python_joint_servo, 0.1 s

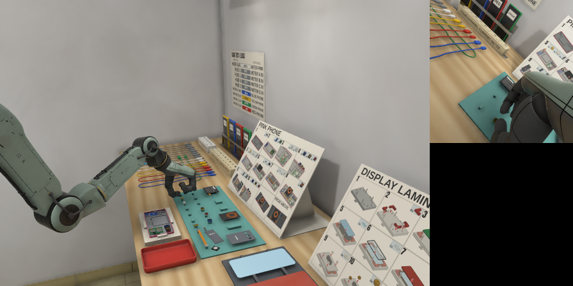R joints -56 16 94 -14 -74 22, 451 486 26, 2 2 -100, 84 54 3, 3, tips 22 40 128, 24 73 130, 8 52 90, -13 48 80. Torso joints 635. Camera 619 -724 603, -3 96 -29, 100 1 -5
arm.servo_j([-0.970, 0.284, 1.640, -0.250, -1.298, 0.383])
arm.gripper.move(0.003)
arm.move_thumb(0.022, 0.040, 0.128)
arm.move_index(0.024, 0.073, 0.130)
arm.move_middle(0.008, 0.052, 0.090)
arm.move_ring(-0.013, 0.048, 0.080)
torso.move(0.635)

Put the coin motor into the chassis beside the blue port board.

arm.servo_j([-0.971, 0.281, 1.629, -0.251, -1.284, 0.388])
arm.move_thumb(0.022, 0.040, 0.129)
